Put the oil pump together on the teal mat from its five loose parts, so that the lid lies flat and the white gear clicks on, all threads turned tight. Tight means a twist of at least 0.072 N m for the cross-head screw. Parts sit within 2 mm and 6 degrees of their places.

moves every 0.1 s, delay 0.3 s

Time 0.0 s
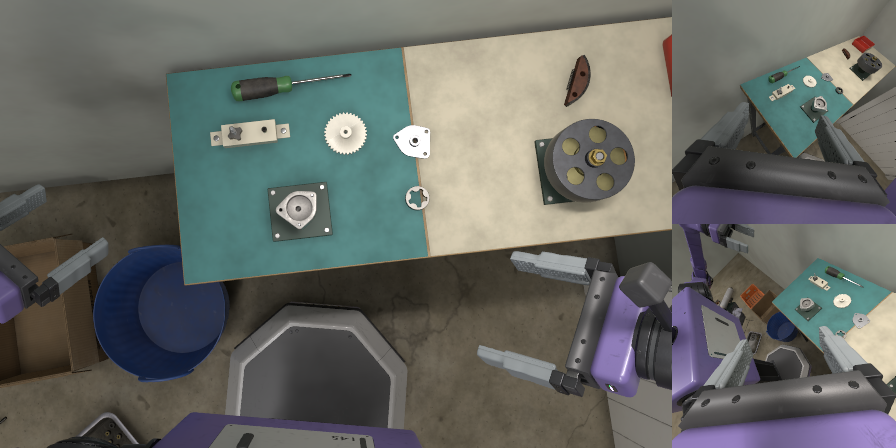C584 R542645246425564518540522589094e621662183 L421667269553558562579493439094e356690183

hold
B500500506
B500500520
L499500500 B500500539
B500500555
R498500501 L498500499 B500500563
L498500499 B500500564
R499500500 B500500557
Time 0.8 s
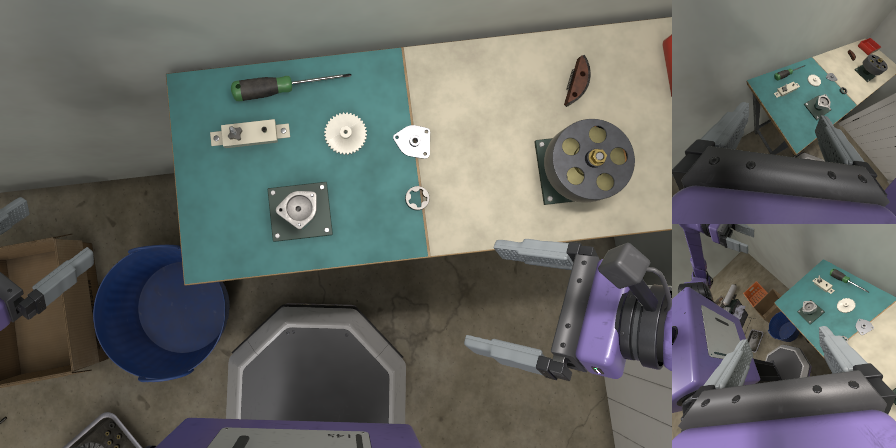C584 R537645250424564512533522592094e620662190 L414667265548559565583493445094e356690177

B500500543
L501500500 B500500523
L502500501
R502500500
hold
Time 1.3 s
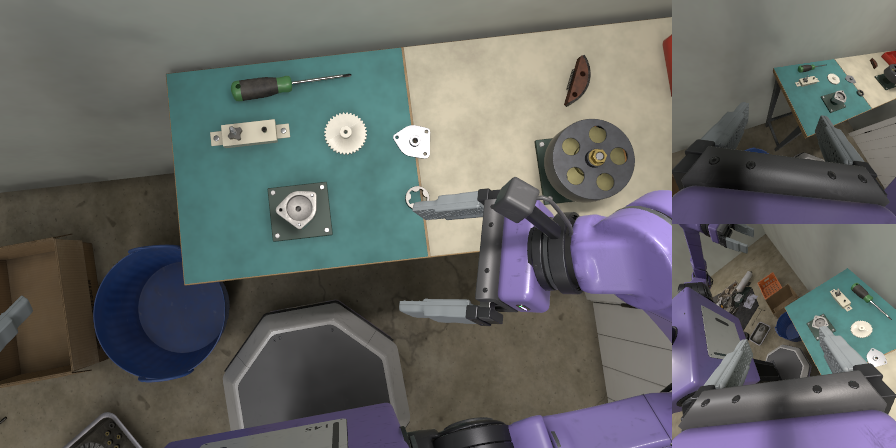C584 R519645258423564497515522596094e613662217 L396667249535558573592493462094e357690150

hold
hold
L501500500
L507502502
L515504507500501500500
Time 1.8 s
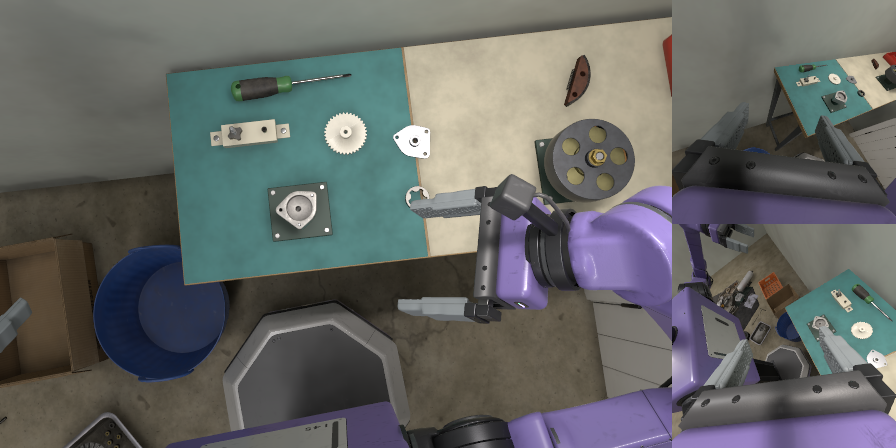C584 R520645258423564497515522596094e612662218 L397667249535558573592493462094e357690149

L525508517500503500500
L533511529500506501500
L535511543501508501500
L531511555501510501500
L524509564501510500500
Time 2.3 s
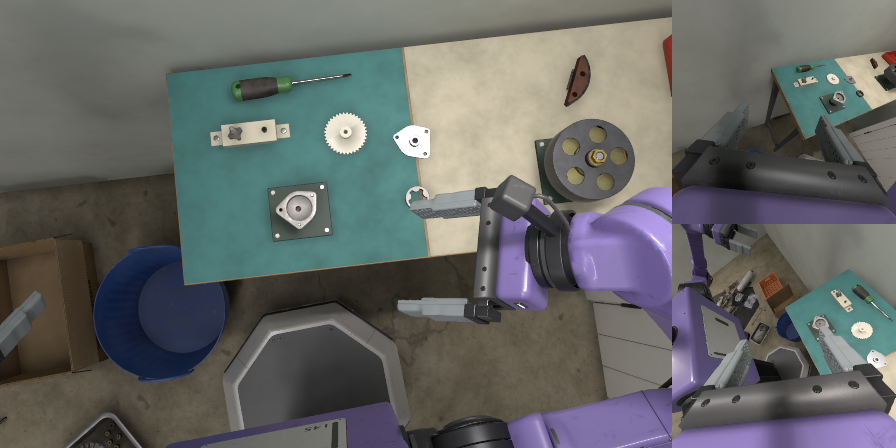C584 R520645258423564497515522596094e612662218 L402669252536559573592493460094e356688150

L517507564501509500500
L510504548
hold
L501500509501501500474
L502501515501502500500e501493515
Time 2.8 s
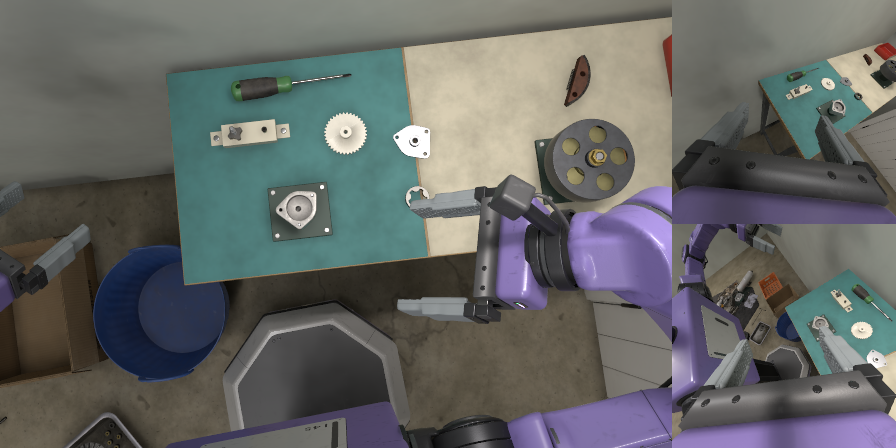C584 R520645258423564497515522596094e612662218 L412673275545559567586494448094e350667165

L505503536501504501500e504481533
L511506556500507501500
L517507567500509501500
L525509565501510501500
L534512558501510500500
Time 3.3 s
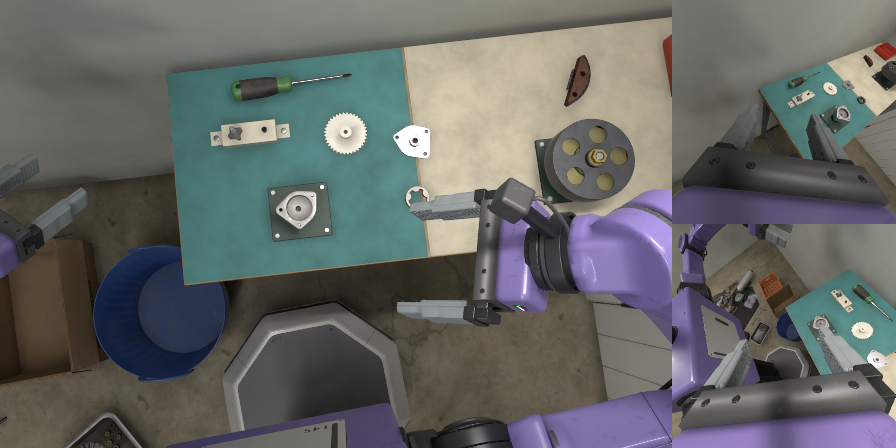C584 R519645258423564497515522596094e612662218 L414673285547559566583495445068e350659174

L546515544502510500500
L556518531502509500500
L564521516502509501500
L568522504501508501500
L569522493501508501500
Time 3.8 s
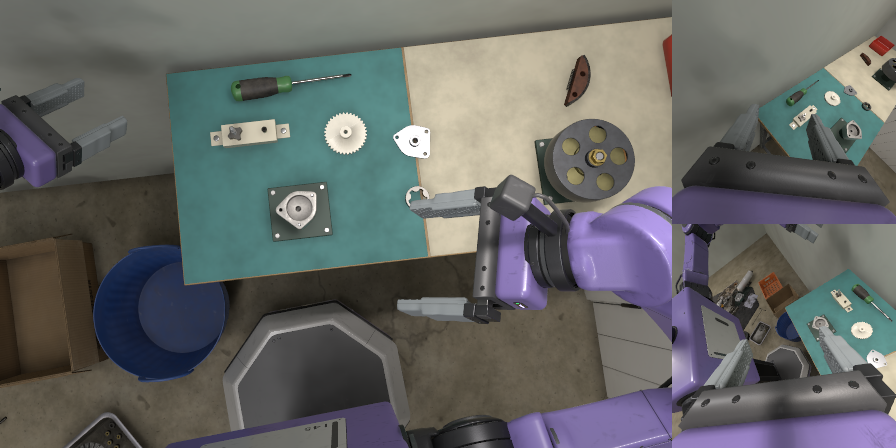C584 R519645258423564497515522596094e612662218 L426678309555559559575496434068e357649199

L568521486501507501500
L567521481501506500500
L566521478500506500500
L566521476500506500500
L565521475500506501500e537478522
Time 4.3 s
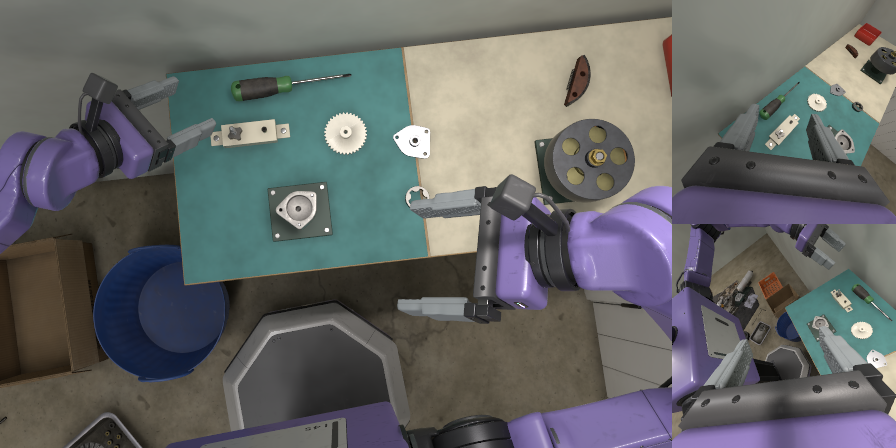C584 R520645258423564497515522596094e612662218 L454687310561559553567498426068e367646215

L565521474501506501500e544473521
L564521474501505500500e552470519
L564522474500505500500
L564522474500506500500e550491521
L564522475500506500500e542509525
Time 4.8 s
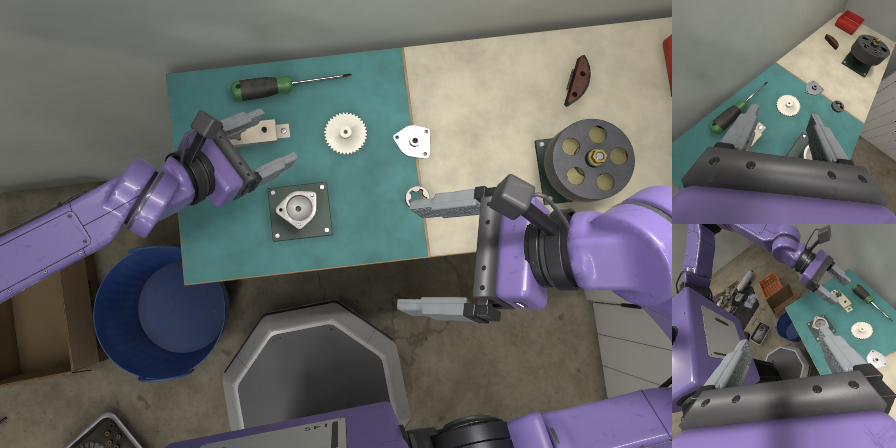C584 R520645258423564497515522596094e612662218 L481696301564560548560499420068e380639225

L565523476500506500500e537524528
L565523479500505500500
L565525482500506500500
L563526486500506500500
L558528491501506500500
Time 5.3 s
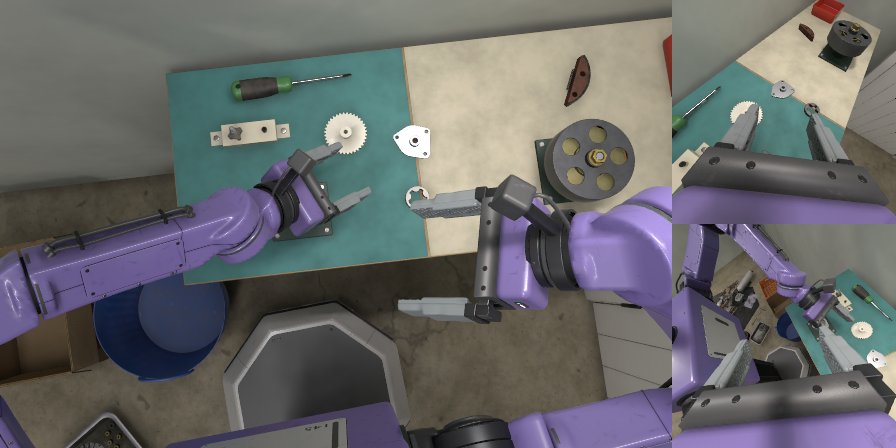C584 R520645258423564497515522596094e612662218 L508706291568560542553499415068e400636234

L546527496501505500500
L530525499
L515519501
L505512502
hold
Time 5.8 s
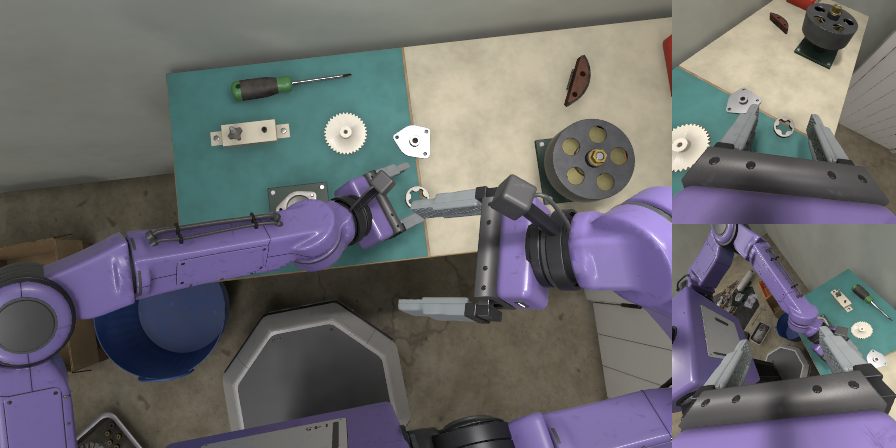C584 R520645258423564497515522596094e612662218 L532717287571560537546500411068e419648243

hold
hold
hold
hold
hold
L499500500
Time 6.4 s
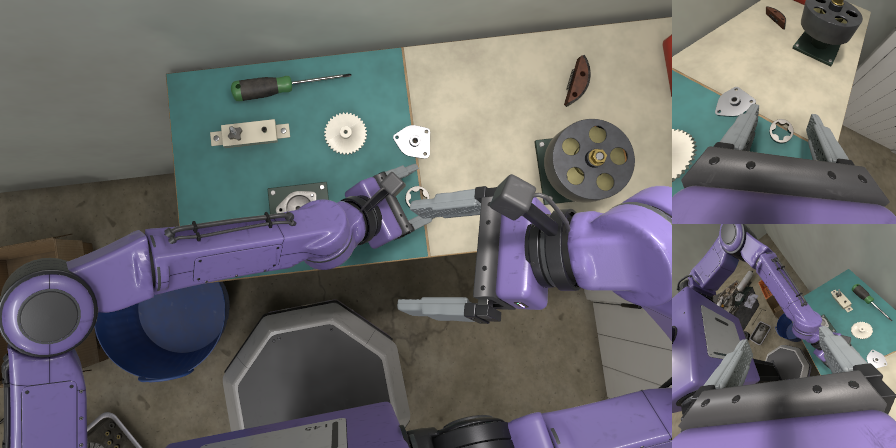C584 R520645258423564497515522596094e612662218 L535721287571560537546500411068e423653244

hold
L499500500
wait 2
L501507499500500500488
L503514499
L503519498
L502519499
L500514499
L500508500
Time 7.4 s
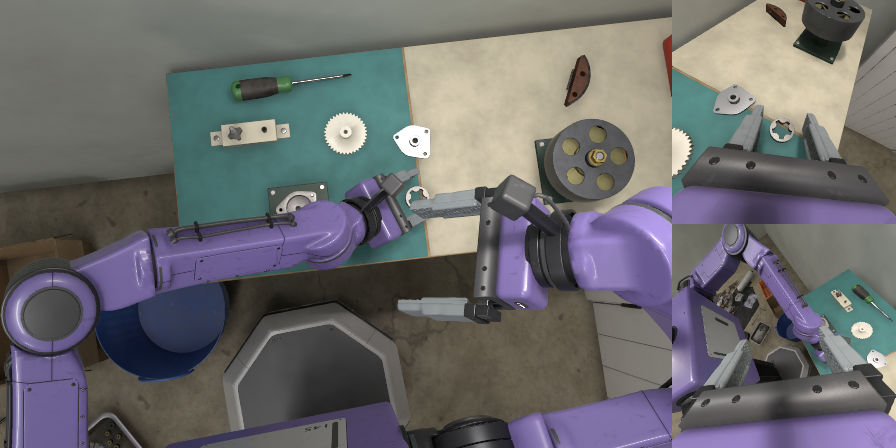C584 R520645258423564497515522596094e612662218 L535723287571560537546500411056e422654245

L500503500499500500500
L500501500
hold
L500500500500500500460
L500500500500500500460
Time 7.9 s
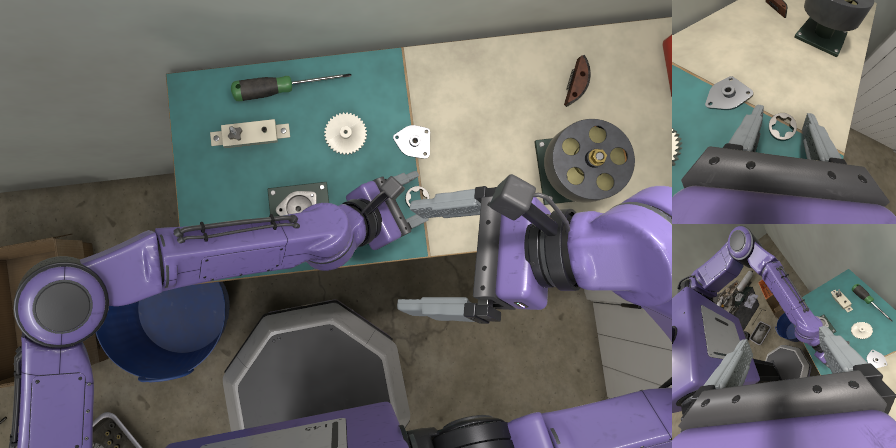C584 R520645258423564497515522596094e612662218 L535728287571560536546500411056e423660245

L500500500500500500460
L500500499500500500490
L500500499500500500490
L500500499500500500490
hold
hold
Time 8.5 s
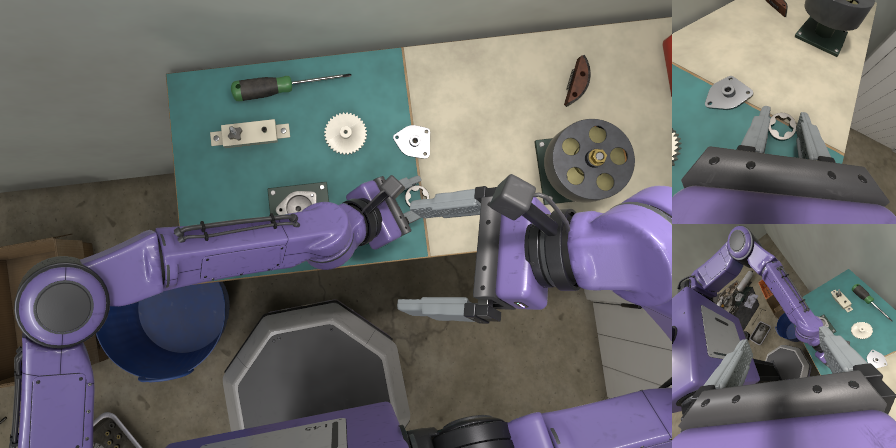C584 R520645258423564497515522596094e612662218 L535728287571560536546499411039e423659245

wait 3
L499494500
L497486500500499500500
L490477500500495500500
L480472499500490500500
L470471499500484500500
L464472499500480500500
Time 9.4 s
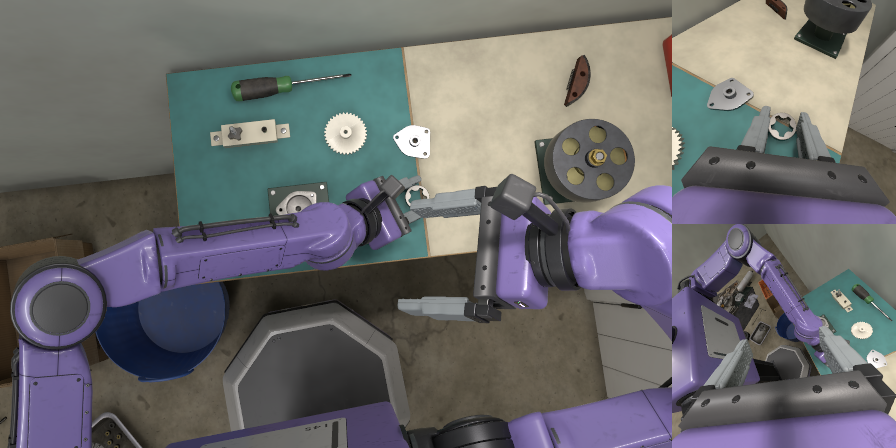C584 R520645258423564497515522596094e612662218 L535726287571560536546499411039e423658245

L460475499500477500500
L457478498500476500500
L456481497500475500500
L454482497500475500500
L453484497500475500500
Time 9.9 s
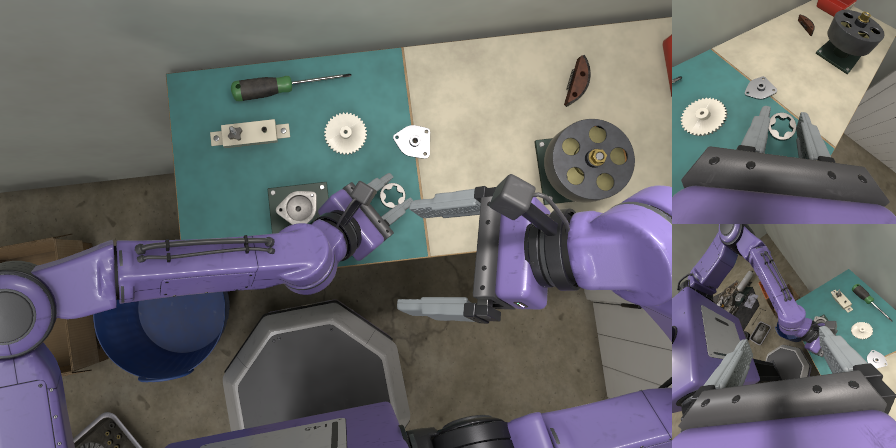C584 R520645258423564497515522596094e612662218 L522715286560560552566499425039e412653244

L452486497500476500500e486476488
L452489496500476500500
L452492496500476501500
L453497496500478501500
L457503496500481501500
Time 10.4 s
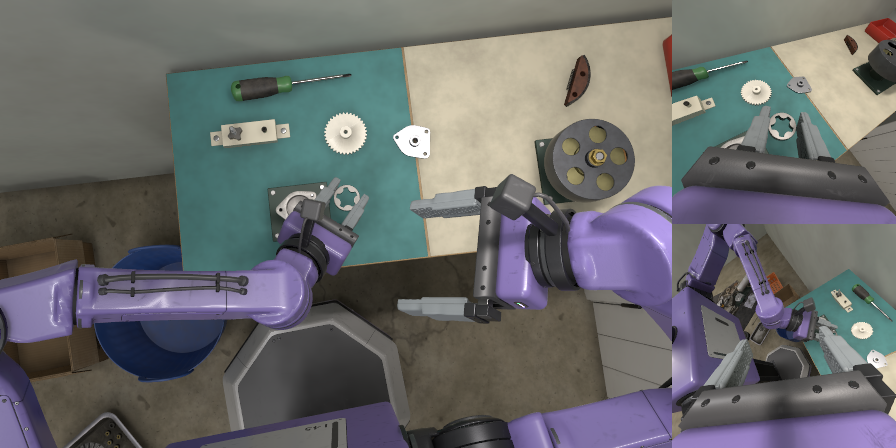C584 R520645258423564497515522596094e612662218 L503708284539560570588499452039e404645240

L468510497500487500500
L480514498500492500500
L491513499
L497509500
hold
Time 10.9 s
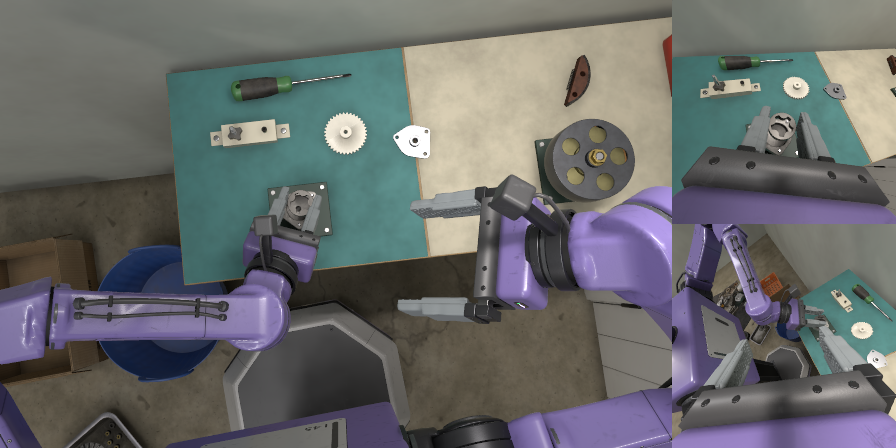C584 R520645258423564497515522596094e612662218 L486708282520560577597499476039e400639236

hold
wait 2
L501504499
L503507498
L503510498
L502509499
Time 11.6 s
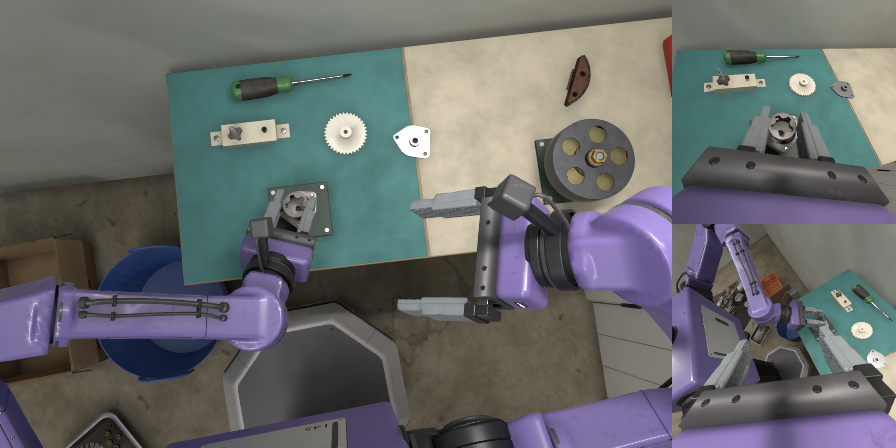C584 R520645258423564497515522596094e612662218 L485711282518560578598499478039e400640236

L501508500
L500506500
hold
hold
hold
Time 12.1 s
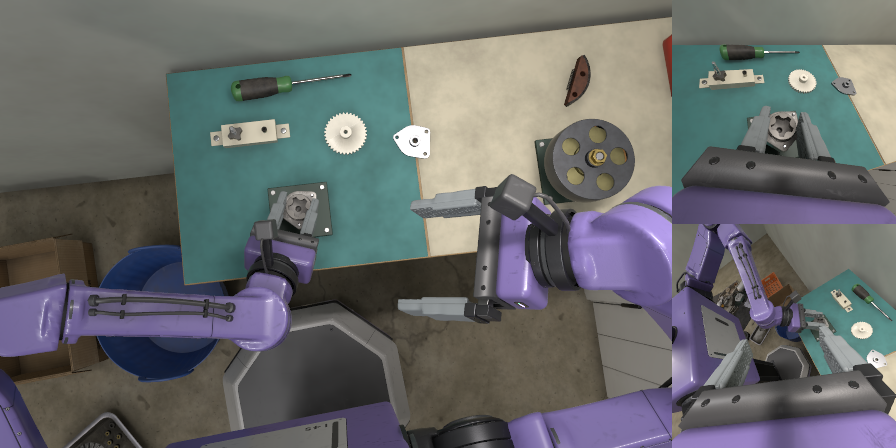C584 R520645258423564497515522596094e612662218 L486714282518560578598499478039e402642238

hold
hold
L500500500500500501510
hold
hold
hold
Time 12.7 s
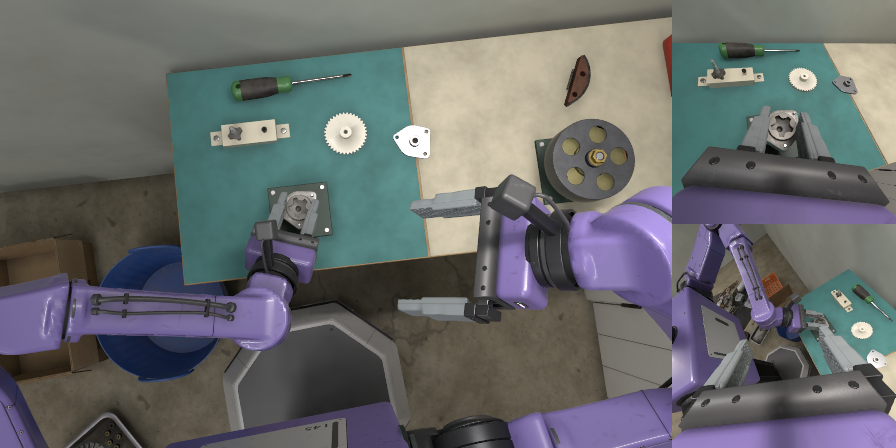C584 R520645258423564497515522596094e612662218 L486715282518560578598499478039e402642238

L499496500
L499489501
L493482507500499500500
L484477518499497500500
L472478531499495500500
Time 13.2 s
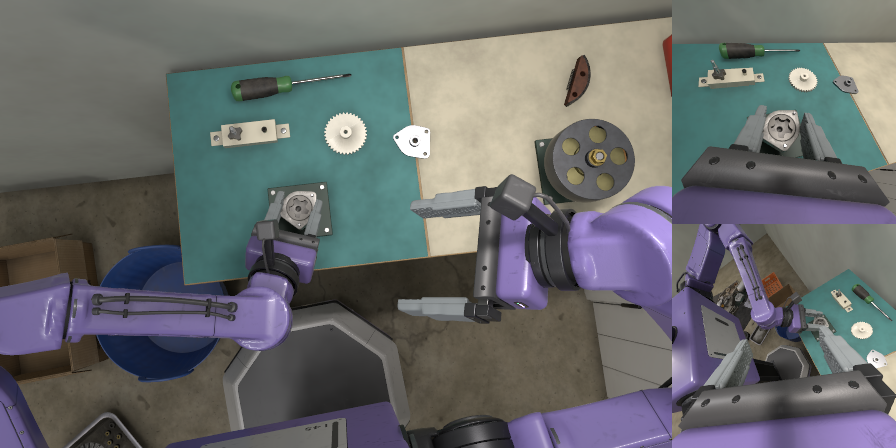C584 R520645258423564497515522596094e612662218 L486715282517561578598500478049e402642238

L462482543498493500500
L456489550498492500500
L452496554497491500500
L453504553498492501500
L456511549498492501500
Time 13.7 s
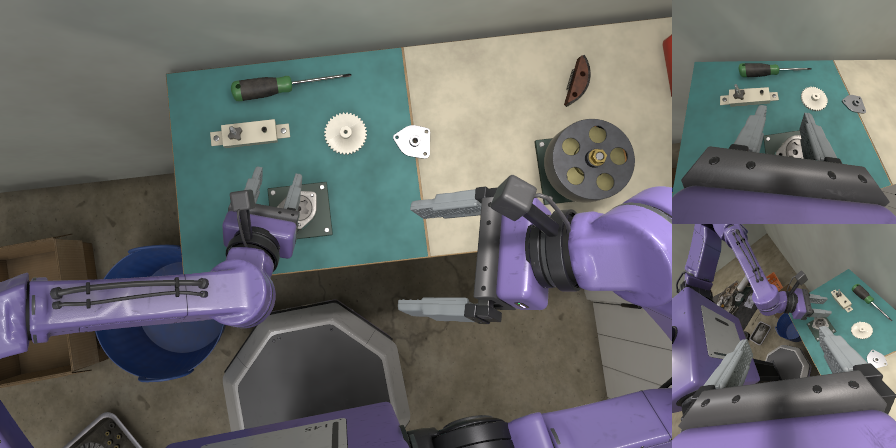C584 R520645258423564497515522596094e612662218 L476707292513562578599500484049e395640234

L465516539499494501500
L477519526499496500500
L488518513
L495513505
hold
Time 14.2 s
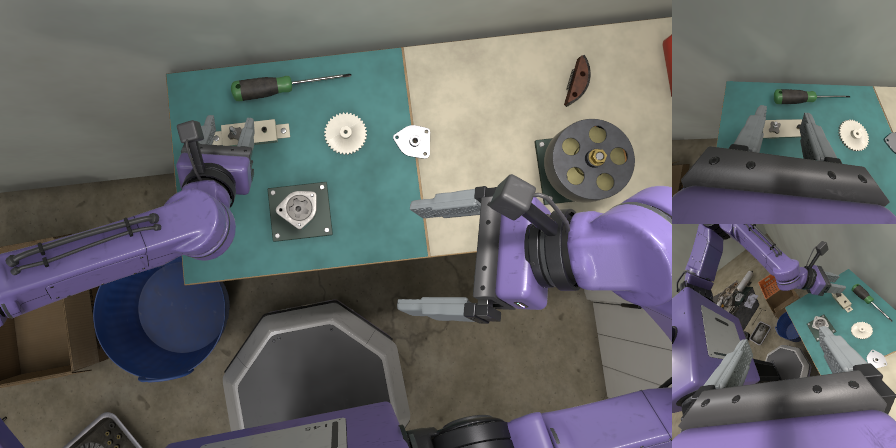C584 R520645258423564497515522596094e612662218 L458709312504564577600500495049e387644232

hold
hold
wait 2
L501500499
hold
L501500499
